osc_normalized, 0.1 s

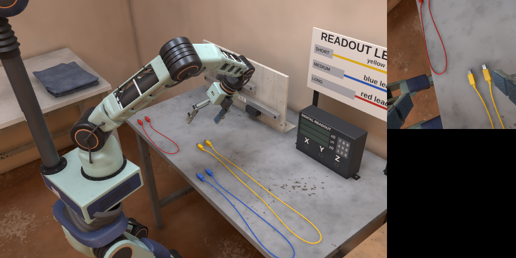R 453 -49 143, -27 49 -83, 89 -20 -41, 130. Base. Camera -382 -889 919, 56 60 -56, 69 -72 -8

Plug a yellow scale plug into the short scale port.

[0.066, -0.020, -0.088, 0.004, 0.008, -0.003, -0.31, 0.000, 0.000, 0.000]
